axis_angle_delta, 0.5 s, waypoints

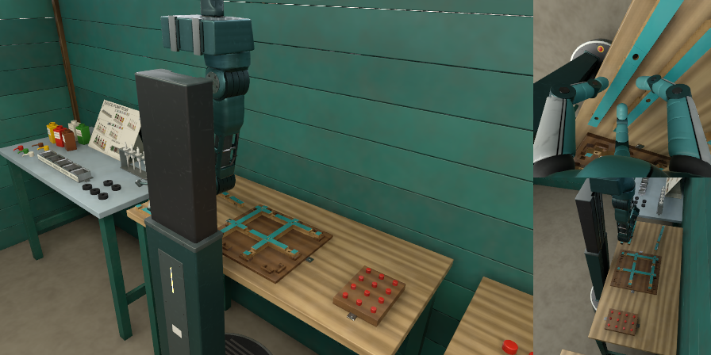R 40 314 46, 0 0 -100, 100 1 0, 47, tips 0 -31 152, 28 16 153, -27 16 152. Base. Camera -753 -826 836, 71 57 -43, 63 -77 2

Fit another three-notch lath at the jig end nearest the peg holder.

position: 0.0 0.1 -2.2; rotation: 0.63 0.21 -0.75 0.1; gripper: 3.5; thumb: 0.0 0.7 0.0; index: -0.6 -0.3 -0.1; middle: 0.5 -0.3 0.0
base: 0.0 0.0 0.0
